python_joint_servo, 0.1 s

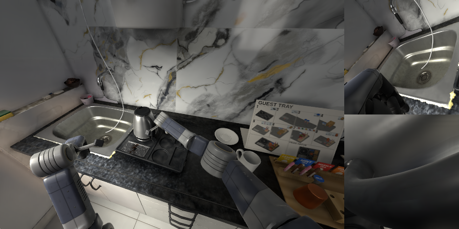R joints -18 72 -64 24 25 -52 18, 711 53 893, 19 -36 -91, 89 46 1, 17, tips 15 24 124, 15 67 125, 7 45 63, -10 43 56, -22 42 51. L joints 17 19 13 124 -4 -92 -2, 442 396 1006, 21 13 -97, -83 -50 -25, 0, tips 21 -44 80, 17 -48 125, 6 -44 74, -10 -40 66, -22 -39 60. Torso joints 597. Base. Camera 121 4 1473, 80 2 -61, 3 -100 0
right.servo_j([-0.306, 1.249, -1.125, 0.426, 0.443, -0.916, 0.307])
right.gripper.move(0.017)
right.move_thumb(0.015, 0.024, 0.124)
right.move_index(0.015, 0.067, 0.125)
right.move_middle(0.007, 0.045, 0.063)
right.move_ring(-0.010, 0.043, 0.056)
right.move_little(-0.022, 0.042, 0.051)
left.servo_j([0.293, 0.338, 0.221, 2.169, -0.078, -1.598, -0.029])
left.gripper.move(0.000)
left.move_thumb(0.021, -0.044, 0.080)
left.move_index(0.017, -0.048, 0.125)
left.move_middle(0.006, -0.044, 0.074)
left.move_ring(-0.010, -0.040, 0.066)
left.move_little(-0.022, -0.039, 0.060)
torso.move(0.597)
base.move(0.000, 0.000, 0.000)

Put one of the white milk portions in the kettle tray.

right.servo_j([-0.323, 1.238, -1.128, 0.389, 0.431, -0.879, 0.318])
right.gripper.move(0.002)
right.move_thumb(0.015, 0.034, 0.122)
right.move_index(0.016, 0.056, 0.122)
right.move_little(-0.022, 0.042, 0.052)
left.move_ring(-0.010, -0.040, 0.067)
